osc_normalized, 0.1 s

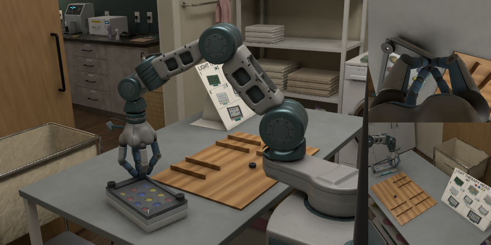R 623 103 71, 0 0 -100, -52 -86 0, 18, tips 0 -18 157, 19 0 157, 0 19 157, -19 0 157. Base. Camera -276 959 634, 61 -73 -32, -78 -63 -5

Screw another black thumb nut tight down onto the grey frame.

[0.002, 0.002, 0.000, 0.001, -0.001, -0.151, 0.96, 0.000, -0.028, 0.015, 0.038, 0.000, 0.019, -0.003, 0.050, 0.022, -0.053, 0.000, 0.025, 0.000, 0.000, 0.000]
